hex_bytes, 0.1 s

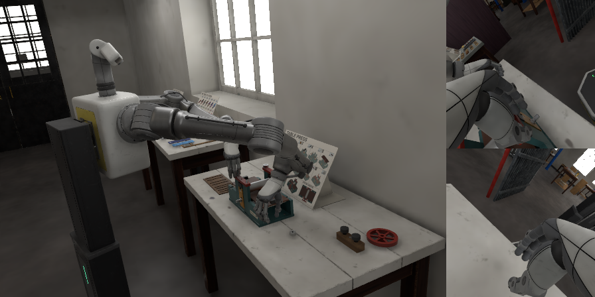R 115 689 1218, 0 100 0, -82 0 -57, 38, tips 14 24 134, 25 78 135, 7 78 135, -12 78 131. L -27 607 1504, 0 100 0, -13 0 99, 29, tips 15 -28 134, 25 -73 136, 6 -73 135, -11 -74 131. Base. Camera 794, -3 31 95, 99 11 0

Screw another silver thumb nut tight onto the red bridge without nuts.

800800800800800800A2F80080080080080080080080080080080080075C7FB7FB800800800B698008008008008008007FE7F2801800800800800800800
